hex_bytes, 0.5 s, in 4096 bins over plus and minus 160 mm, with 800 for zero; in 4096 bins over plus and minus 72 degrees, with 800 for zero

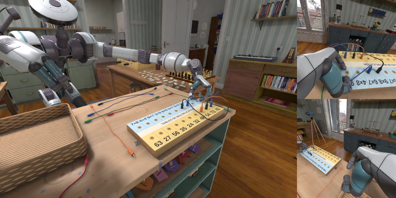R -260 129 379, 28 88 39, 81 0 -58, 11, tips 24 36 133, 26 81 135, 8 54 93. L 278 338 714, -47 76 -44, -71 -3 70, 11, tips 25 -36 133, 26 -81 135, 9 -54 93. Camera 372, -1 41 91, 100 2 0

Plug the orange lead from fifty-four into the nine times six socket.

801800801800800800E8980080080080080080080080080086B861859800800800E707FD80780C800800800800800800
